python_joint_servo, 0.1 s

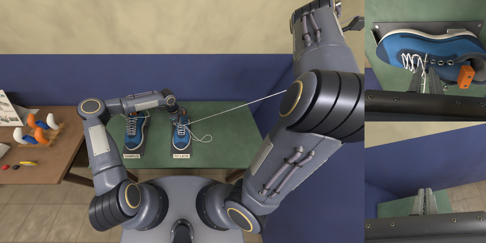R joints -41 26 -69 65 -33 85 -106, 438 -481 532, -9 -63 -77, -99 14 0, 3. L joints 20 68 61 90 -68 68 -36, 502 17 166, 0 -25 -97, 100 -10 2, 13. Torso joints 579. Base. Head 0 54. Camera 47 0 803, 59 0 -81, 0 -100 0
right.servo_j([-0.714, 0.447, -1.210, 1.133, -0.568, 1.488, -1.855])
right.gripper.move(0.003)
left.servo_j([0.342, 1.180, 1.059, 1.574, -1.186, 1.183, -0.625])
left.gripper.move(0.013)
torso.move(0.579)
base.move(0.000, 0.000, 0.000)
head.move(0.000, 0.942)

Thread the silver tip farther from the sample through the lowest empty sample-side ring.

right.servo_j([-0.716, 0.446, -1.211, 1.137, -0.568, 1.486, -1.853])
right.gripper.move(0.000)
left.servo_j([0.379, 1.107, 1.033, 1.731, -1.332, 1.056, -0.461])
